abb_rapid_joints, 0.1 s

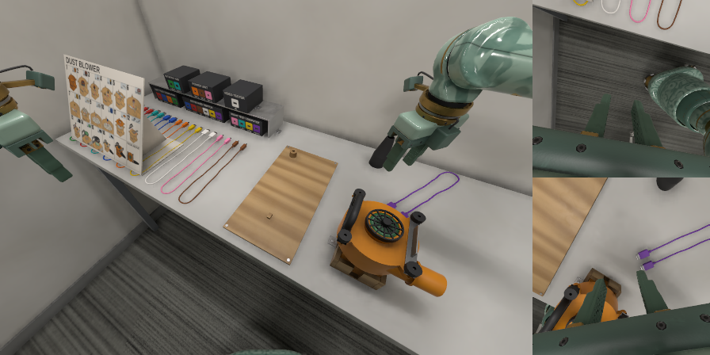R joints 119 57 -102 108 132 -108 66, 496 -293 991, 6 -1 -100, 31 -95 3, 44. L joints 112 75 -86 109 145 -130 53, 440 396 1022, 0 -1 -100, -48 -88 1, 30. Torso joints 259. Base. Head 0 48. Camera 178 0 1292, 67 0 -74, 0 -100 0
T_ROB_R: MoveAbsJ [119.4,57.4,-102.0,107.5,131.7,-107.8,65.7], vmax, fine, tool0;
T_ROB_R: g_MoveTo 43.6;
T_ROB_L: MoveAbsJ [112.3,75.0,-85.6,109.2,145.0,-129.6,53.2], vmax, fine, tool0;
T_ROB_L: g_MoveTo 30.5;
Set_torso [258.9];
Set_base [0.0,0.0,0.0];
Set_head [0.0,47.9];

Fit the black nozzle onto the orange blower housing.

T_ROB_R: MoveAbsJ [116.8,54.5,-101.5,96.4,128.1,-105.7,64.6], vmax, fine, tool0;
T_ROB_R: g_MoveTo 47.6;
T_ROB_L: MoveAbsJ [112.2,75.0,-85.6,109.2,145.0,-129.6,53.2], vmax, fine, tool0;
Set_base [0.1,0.1,0.0];
